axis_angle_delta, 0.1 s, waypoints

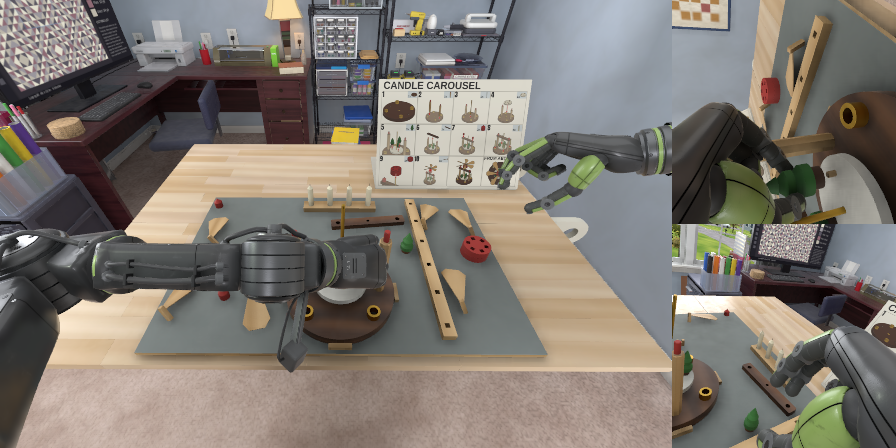R 471 -286 238, -3 55 -84, 72 59 37, 36, tips 15 21 124, 24 72 126, 6 72 125, -10 40 66, -21 39 59. L 428 -37 106, 68 1 -73, 0 100 1, 7, tips 15 -31 124, 15 -62 125, 7 -45 62, -10 -42 56, -22 -42 51. Base. Head 0 42. Camera 106 -2 500, 74 0 -67, 0 -100 0

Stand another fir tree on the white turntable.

right position: 0.1 0.0 0.0; gripper: 3.8; thumb: 0.0 0.0 0.0; index: 0.0 0.1 0.0; ring: 0.0 0.0 0.0; little: 0.0 0.1 0.0
left position: 0.2 0.0 -0.6; rotation: 0.05 0.97 0.23 1.5; gripper: 0.0; thumb: 0.1 -1.3 -0.4; index: 0.2 1.2 -0.4; middle: 0.0 0.0 0.0; ring: 0.0 0.1 0.1; little: 0.0 0.0 0.0
base: 0.0 0.0 0.0
head: 0.3 0.3
